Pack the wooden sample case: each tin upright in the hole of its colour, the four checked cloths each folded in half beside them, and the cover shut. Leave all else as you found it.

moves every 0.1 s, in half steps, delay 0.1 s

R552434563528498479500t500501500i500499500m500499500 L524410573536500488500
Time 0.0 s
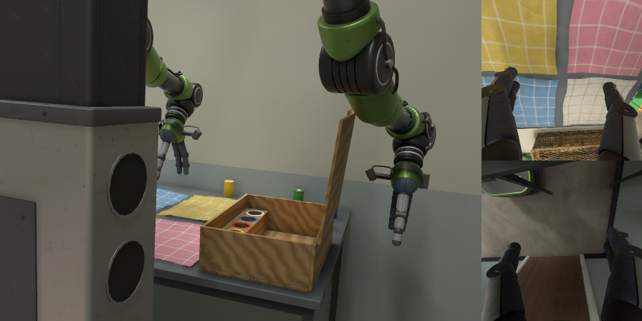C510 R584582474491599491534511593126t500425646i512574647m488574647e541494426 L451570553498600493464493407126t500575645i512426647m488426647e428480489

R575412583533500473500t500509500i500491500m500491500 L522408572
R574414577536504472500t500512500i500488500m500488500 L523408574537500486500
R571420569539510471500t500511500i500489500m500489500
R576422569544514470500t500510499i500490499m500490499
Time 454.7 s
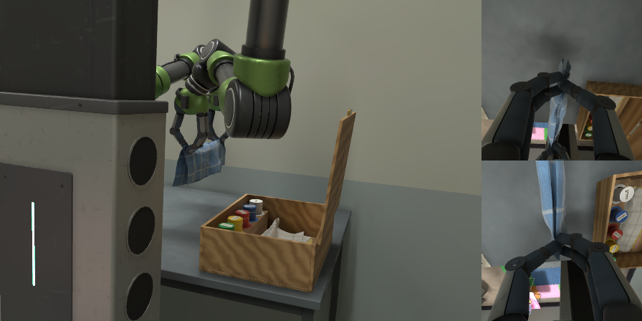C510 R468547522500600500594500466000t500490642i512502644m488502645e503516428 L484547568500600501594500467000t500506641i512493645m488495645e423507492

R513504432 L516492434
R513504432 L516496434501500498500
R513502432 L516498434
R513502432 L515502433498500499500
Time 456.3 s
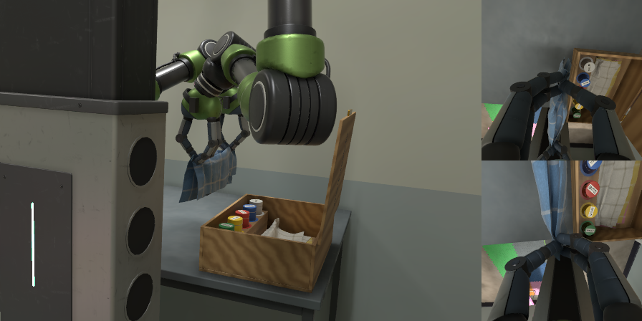C510 R477546487500600500594500467000t500490642i512502644m488502645e512513393 L492546533500600500594500467000t500506641i512493645m488495645e416514470

hold
hold
hold
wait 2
R503504490 L510502490
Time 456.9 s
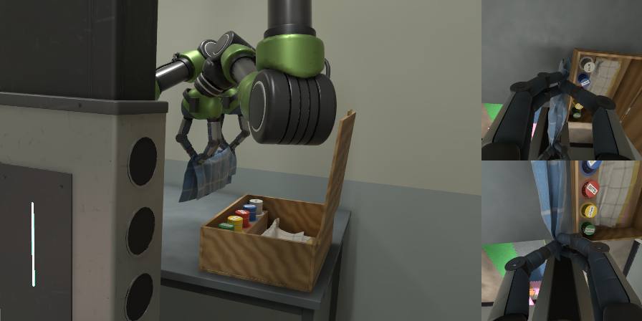C510 R477546487500600500594500467000t500490642i512502644m488502645e512513393 L492546532500600500594500467000t500506641i512493645m488495645e416514470

R513504484 L521502482
R528504474 L536502472
R541502468 L547500464
R548502463 L555500459
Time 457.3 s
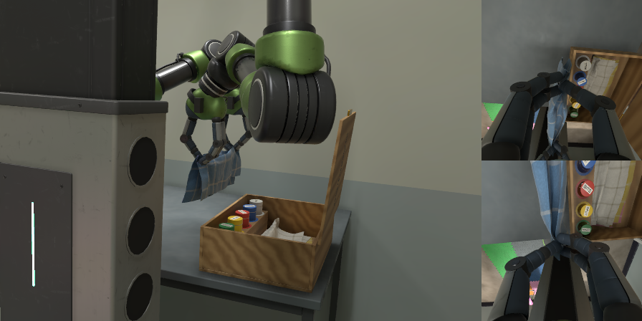C510 R482546484500600500594500467000t500490642i512502644m488502645e512512388 L497546529500600500594500467000t500506641i512493645m488495645e417514470

R551502462 L557500459
R553504463501498498500 L557500459
R552504465 L559500460499500497500
R553506466498500495500 L560500462498500495500
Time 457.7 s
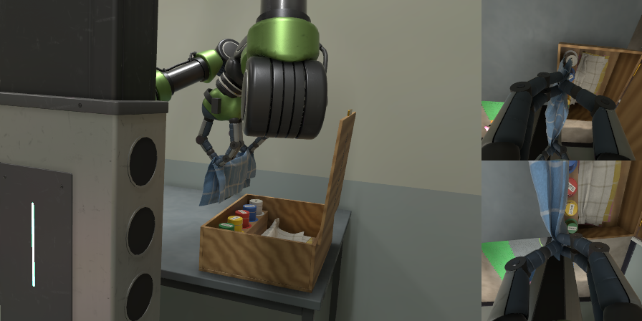C510 R491546478500600500595500468000t500490642i512502644m488502645e507509381 L507546523500600500594500467000t500506641i512493645m488495645e421513471

R555506467498500492500 L561502465498500492500
R556506469495500488500 L560504467497500489500
R558506470496500486500 L560504469495500488500
R558508473494500485500 L561504472496500486500
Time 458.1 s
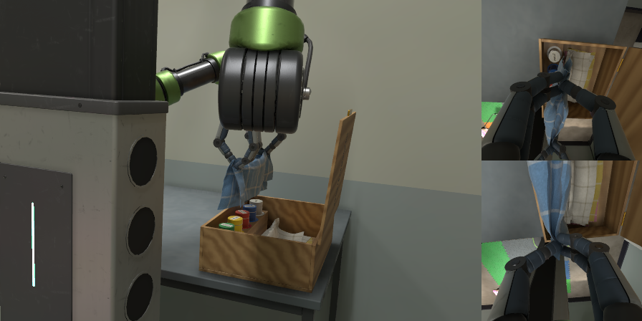C510 R501546474505600499595495468000t500490642i512502644m488502645e500507378 L517546518505600498594495467000t500506641i512493645m488495645e425512471

R558508473494500485500 L563506473494500485500
R560510474494500485500 L562508475494500485500
R560514474495500484500 L562510475495500484500
R557520475495500481500 L559516476495500481500
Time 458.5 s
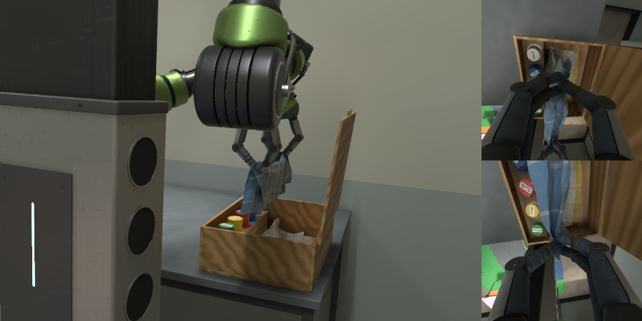C510 R512547470513599496594487468000t500490642i512502644m488502645e494507378 L528547514513599495594486468000t500506641i512493645m488495645e429511472

R557526475494500478500 L557522475494500478500
R554532477492500477500 L555528475492500477500
R551538478491500475500 L552534476493500476500
R548544479490500472500 L549540477492500473500
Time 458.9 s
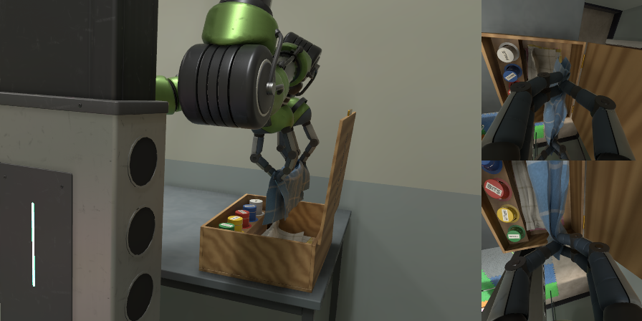C510 R522551466525596492591474469000t500490641i512502644m488502645e491507378 L538551511525596491591474468000t500506641i512493645m488495645e430511472

R544550479490500472500 L546546480492500473500
R538556480492500477500 L540552481492500477500
R533560482494500483500 L535556483494500483500
R527564485498500487500 L527562485495500488500t500485493
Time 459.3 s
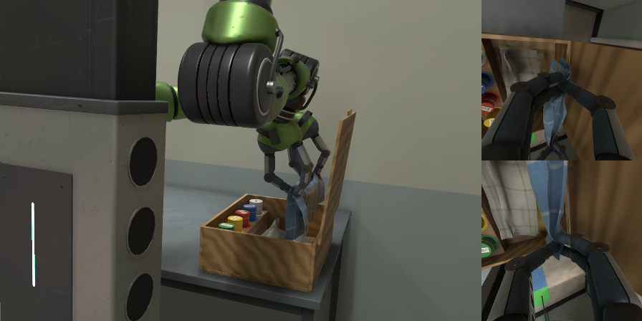C510 R530559464538592487587460470000t500490641i512502644m488502645e491506378 L546559508538592487587460470000t500506641i512493645m488495645e431511472

R520566488498500492500 L518564487498500492500
R513560489498500495500 L510556490i500516492
R508548493 L508542490500500496500t500485492
R504530493 L502526492i500517492m500514493
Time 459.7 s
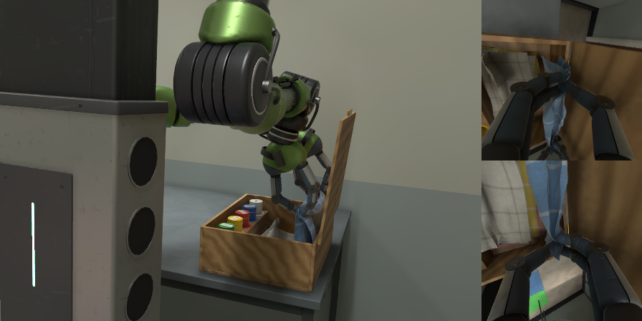C510 R534568462541590486585456471000t500490641i512502644m488502645e490506378 L549568507541590485585456471000t500506641i512493645m488495645e433510473

R500516496501500498500
hold
hold
hold
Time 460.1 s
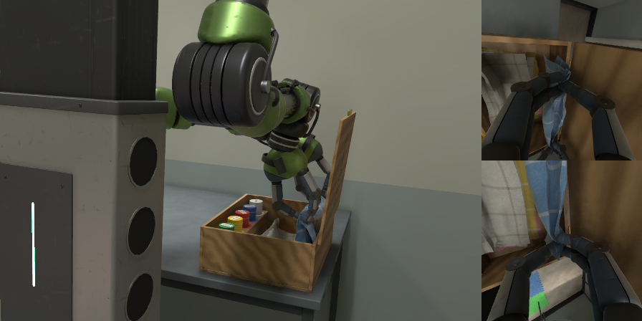C510 R534570462542590486585456471000t500490641i512502644m488502645e490506378 L550570506542590485585456471000t500506641i512493645m488495645e434510473

hold
R496506495
R496508495 L497500498
hold
R496506495
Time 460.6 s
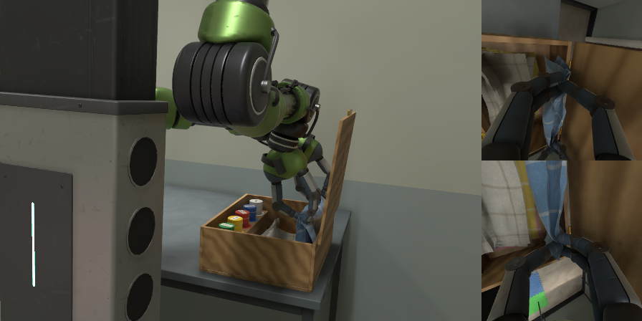C510 R534570462542590486585456471000t500490641i512502644m488502645e490506378 L550570506542590485585456471000t500506641i512493645m488495645e434510473

hold
hold
R497510496 L496506495
R497516496 L496514495501500503500
R497526498501500503500 L493524496
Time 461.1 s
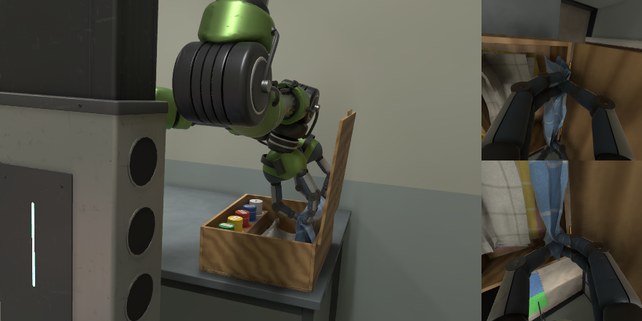C510 R534571462542590486585456471000t500490641i512502644m488502645e490506378 L549570507542590485585456471000t500506641i512493645m488495645e434509473

R491532500502500505500 L488528498503500506500
R486536501504500509500 L482532499504500509500
R480536503505500512500 L479532500505500512500
R479534504504500514500 L477530501504500514500
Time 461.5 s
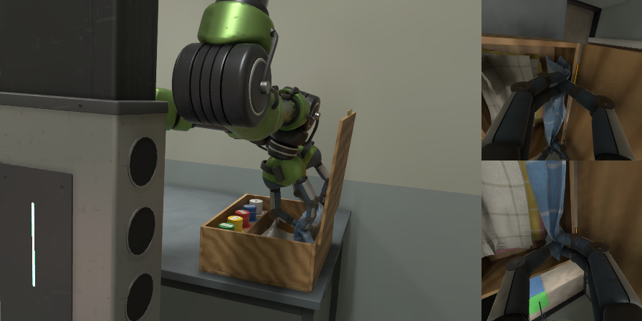C510 R532575463539591487586459470000t500490641i512502644m488502645e489507379 L548575507538591487586459470000t500506641i512493645m488495645e434509473

R477534504506500515500 L476530503506500515500
R475532504506500515500 L473526503505500516500
R473530503506500517500 L472526505506500517500
R471528507506500517500 L470524504506500517500
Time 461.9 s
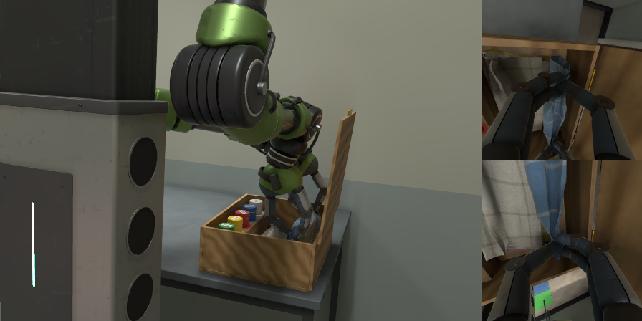C510 R529580464531594489589467469000t500490641i512502644m488502645e489507380 L544580508531595489589468469000t500506641i512493645m488495645e435509474

R471528507506500517500 L470524504508500518500
R469526506505500519500 L469522506507500520500
R469524506507500520500 L469520506507500520500
R469524506507500520500 L469518506507500520500
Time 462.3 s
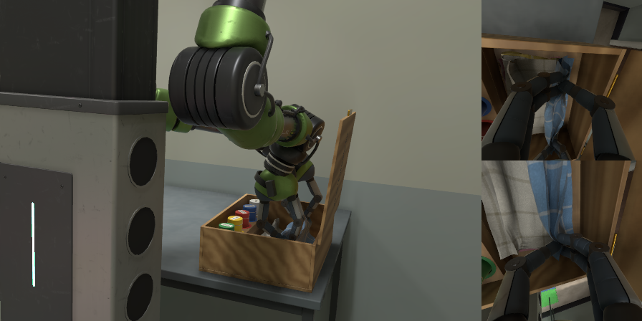C510 R524584466521597492592478468000t500490641i512502644m488502645e488508382 L539584510521598493592478469000t500506641i512493645m488495645e436509474

R469522506507500520500 L469516506507500520500
R473520503506500517500 L473514503506500517500
R478516502505500512500 L477510504505500512500
R486512501 L484506500
